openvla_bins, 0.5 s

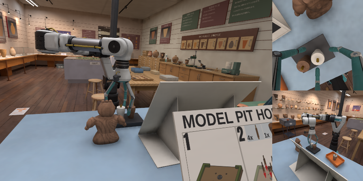R -73 94 732, -6 96 26, -74 -22 64, 85, tips 0 -49 199, 42 25 200, -42 24 199. Base. Camera 349, 6 -96 -26

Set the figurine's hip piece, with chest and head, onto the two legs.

129 106 122 128 128 128 128 128 128 128 128 128 128 128 128 128 128 128 128
